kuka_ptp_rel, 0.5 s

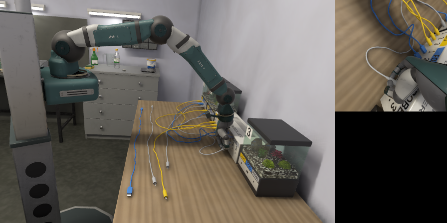R joints 32 70 66 34 -96, 582 -366 24, -14 -62 -77, 44 66 -61, 0, tips 18 37 106, 19 56 107, 6 45 62. Torso joints 718. Base. Camera -91 -897 491, 53 77 -35, 84 -54 8

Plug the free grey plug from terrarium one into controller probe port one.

PTP_REL {A1 -0.05, A2 0.62, A3 -1.31, A4 0.68, A5 0.44}
